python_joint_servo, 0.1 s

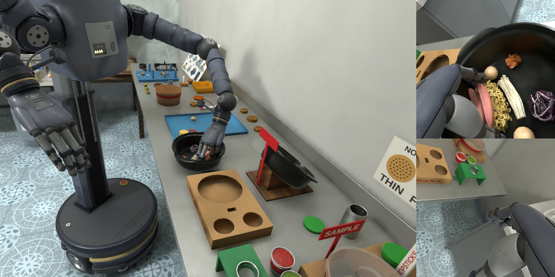R joints -14 147 -26 120 46 2 92, 455 -423 264, 0 0 -100, 100 0 0, 96, tips 15 -12 123, 21 106 124, 4 106 125, -13 107 122, -28 104 102. L joints 74 26 -104 71 118 -41 -63, 551 49 24, 0 -1 -100, -2 100 -1, 86, tips 15 3 125, 24 -97 126, 6 -98 125, -10 -42 60, -22 -40 55. Torso joints 718. Base. Camera 898 -672 582, -37 77 -51, 88 48 8
right.servo_j([-0.240, 2.559, -0.452, 2.103, 0.809, 0.035, 1.612])
right.gripper.move(0.096)
right.move_thumb(0.015, -0.012, 0.123)
right.move_index(0.021, 0.106, 0.124)
right.move_middle(0.004, 0.106, 0.125)
right.move_ring(-0.013, 0.107, 0.122)
right.move_little(-0.028, 0.104, 0.102)
left.servo_j([1.288, 0.454, -1.812, 1.237, 2.068, -0.724, -1.097])
left.gripper.move(0.086)
left.move_thumb(0.015, 0.003, 0.125)
left.move_index(0.024, -0.097, 0.126)
left.move_middle(0.006, -0.098, 0.125)
left.move_ring(-0.010, -0.042, 0.060)
left.move_little(-0.022, -0.040, 0.055)
torso.move(0.718)
base.move(0.000, 0.000, 0.000)

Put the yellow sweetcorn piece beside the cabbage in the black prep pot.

right.servo_j([-0.239, 2.559, -0.453, 2.104, 0.809, 0.035, 1.612])
left.servo_j([1.322, 0.470, -1.807, 1.274, 2.063, -0.750, -1.068])
left.move_index(0.024, -0.098, 0.126)
left.move_ring(-0.010, -0.042, 0.062)
left.move_little(-0.020, -0.039, 0.057)
